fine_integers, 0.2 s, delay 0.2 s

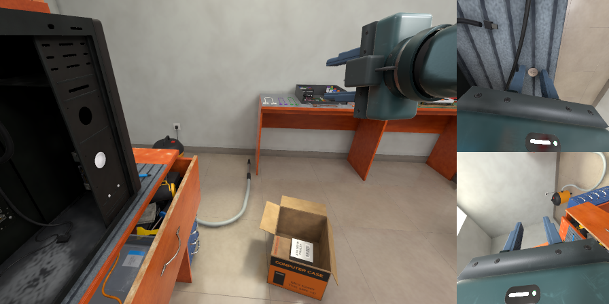R 483 -174 1299, 95 19 -25, -25 -4 -97, 41. L 323 617 952, 1 1 -100, 33 95 2, 30. Base. Head 0 29. Camera 120 0 1360, 88 0 -48, 0 -100 0
48310,-17376,129909,-14919,12301,-9450,4145,32287,61744,95249,5175,30887,237,3049,0,0,0,14,4977

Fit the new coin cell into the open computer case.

48315,-17383,129900,-14920,12301,-9450,4145,34439,61298,96775,5134,30280,4,4696,-1,-3,0,14,4975
